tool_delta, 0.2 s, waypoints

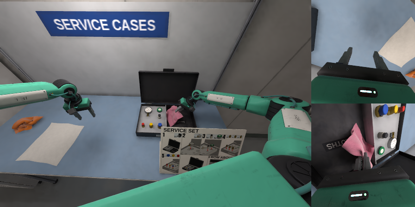R 169 629 524, -58 82 2, -82 -58 3, 4. L -411 499 376, 0 100 1, -96 0 -28, 65. Base. Head -14 46. Camera 722, 0 72 69, 100 0 0

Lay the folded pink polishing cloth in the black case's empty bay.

R501491498500500500497 L500500500 B500500500
